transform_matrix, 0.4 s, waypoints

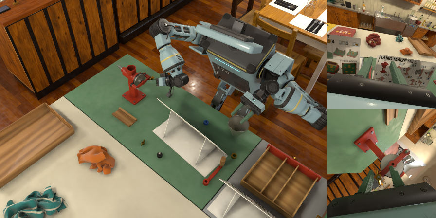R 479 -310 189, 25 -86 -44, 87 0 50, 44. L 504 280 363, 90 -17 -40, -18 -98 1, 49. Base. Camera 1413 632 1501, -48 -43 -76, -67 74 0
right matrix: 0.428 0.868 0.253 0.479 0.507 0.001 -0.862 -0.310 -0.748 0.497 -0.439 0.189; gripper: 0.044
left matrix: 0.392 -0.184 0.902 0.504 -0.060 -0.983 -0.174 0.280 0.918 0.014 -0.396 0.363; gripper: 0.049
base: 0.000 0.000 0.000

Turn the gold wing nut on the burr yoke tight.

right matrix: 0.429 0.867 0.254 0.504 0.506 0.002 -0.862 -0.311 -0.748 0.499 -0.438 0.189
left matrix: 0.392 -0.184 0.902 0.504 -0.060 -0.983 -0.174 0.280 0.918 0.014 -0.396 0.364
